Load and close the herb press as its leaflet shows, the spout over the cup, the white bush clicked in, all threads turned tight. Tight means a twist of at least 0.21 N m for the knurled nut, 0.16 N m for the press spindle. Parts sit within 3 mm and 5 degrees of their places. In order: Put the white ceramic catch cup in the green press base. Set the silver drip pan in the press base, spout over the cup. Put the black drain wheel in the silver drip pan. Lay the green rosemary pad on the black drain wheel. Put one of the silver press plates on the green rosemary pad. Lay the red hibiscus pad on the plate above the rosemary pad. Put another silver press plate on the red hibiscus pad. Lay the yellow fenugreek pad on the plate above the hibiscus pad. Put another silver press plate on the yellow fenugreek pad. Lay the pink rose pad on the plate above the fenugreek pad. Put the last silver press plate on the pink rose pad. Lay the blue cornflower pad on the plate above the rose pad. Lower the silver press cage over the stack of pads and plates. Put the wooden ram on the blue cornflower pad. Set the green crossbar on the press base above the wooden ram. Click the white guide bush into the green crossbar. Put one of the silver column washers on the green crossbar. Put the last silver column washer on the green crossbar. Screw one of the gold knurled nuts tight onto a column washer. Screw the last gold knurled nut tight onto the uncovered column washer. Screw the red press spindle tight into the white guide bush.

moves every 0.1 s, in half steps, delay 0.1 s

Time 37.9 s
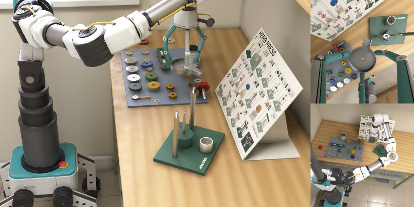C534 R531704612500600501417500444084t500452699i542525700m459524700e459663570

R494486360498476500500e453508464
R492492358498476500500e453512466
R494498362498476500500e459508472
R493510370498476500500
R494522394500478500500
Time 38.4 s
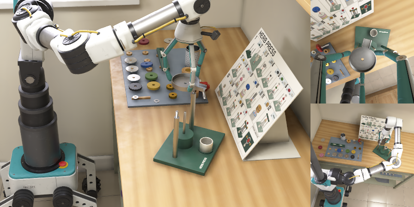C534 R530703583499600500427500431084t500452699i542525700m459524700e450665563

R495536430498482498500
R497538464
R497526486498494498500
hold
hold
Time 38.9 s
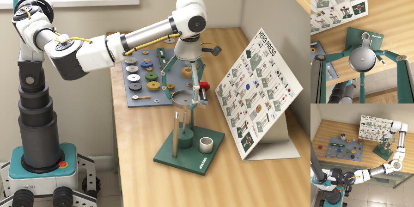C534 R530710574500600500433500426084t500452699i542525700m459524700e446667561

hold
hold
R498512504
R498530504
R498554502500498500500
R498570502
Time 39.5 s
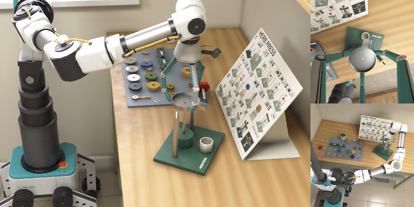C534 R530712574500600500433500426084t500452699i542525700m459524700e446668560

R498580502
R498584502
R498584502
R498582504
R496570504
